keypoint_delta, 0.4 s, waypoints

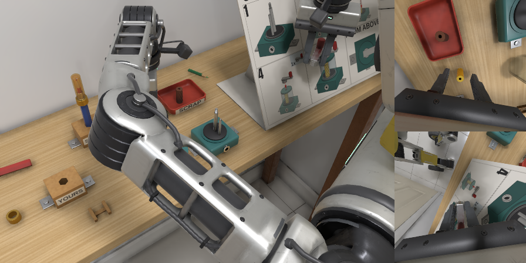R 253 465 656, 0 100 0, -96 0 28, 23. L -101 571 611, 0 100 0, 9 0 -100, 50. Base. Camera 606, 1 73 69, 100 -1 0

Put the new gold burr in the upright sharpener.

R500500500479500506522500493 L500506500 B500500500
